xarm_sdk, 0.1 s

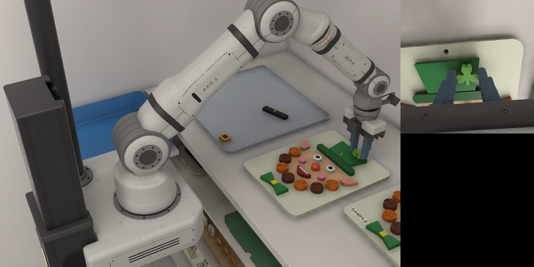R 663 -71 891, 0 0 -100, 3 -100 0, 32. Base. Camera -240 -937 1808, 35 73 -58, 89 -45 -3
arm.set_servo_cartesian([662.7, -70.9, 891.1, -179.8, -0.1, 1.6])
arm.set_gripper_position(248)
base.move(0.0, 0.0, 0.0)

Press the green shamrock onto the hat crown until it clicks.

arm.set_servo_cartesian([662.9, -70.9, 885.8, -179.8, -0.1, 1.6])
arm.set_gripper_position(0)
base.move(-0.1, 0.0, 0.0)
